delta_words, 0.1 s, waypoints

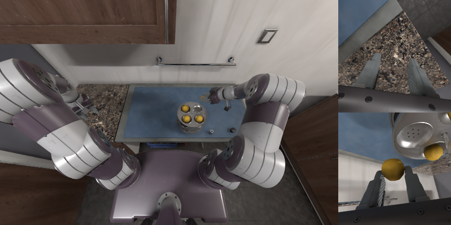R 217 555 467, -54 72 44, -62 2 -78, 37. L -426 522 322, -5 100 6, -75 0 -67, 50. Base. Head 0 57. Camera 1655, 0 84 54, 100 0 0

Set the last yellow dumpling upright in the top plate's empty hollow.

R left 3 up 2 near 39 ccw 1 close 1 L away 1 tipaway 0 B500500500 E501500
